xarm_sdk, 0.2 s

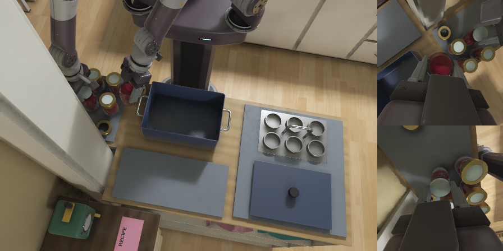R 402 -331 117, -1 -1 -100, -98 22 1, 50. L 408 -154 188, 31 -31 -90, -71 -71 0, 57. Base. Camera 869 96 1080, -39 -3 -92, -18 98 4
right.set_servo_cartesian([401.7, -331.0, 117.0, 179.6, -0.5, -102.5])
right.set_gripper_position(451)
left.set_servo_cartesian([408.3, -153.8, 188.0, -179.9, -26.1, -44.9])
left.set_gripper_position(513)
base.move(0.0, 0.0, 0.0)

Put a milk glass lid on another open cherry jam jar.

right.set_servo_cartesian([401.7, -328.2, 109.9, 179.7, -0.2, -102.5])
right.set_gripper_position(405)
left.set_servo_cartesian([407.9, -154.3, 188.9, -179.9, -26.2, -44.9])
left.set_gripper_position(432)
base.move(0.1, 0.0, 0.0)
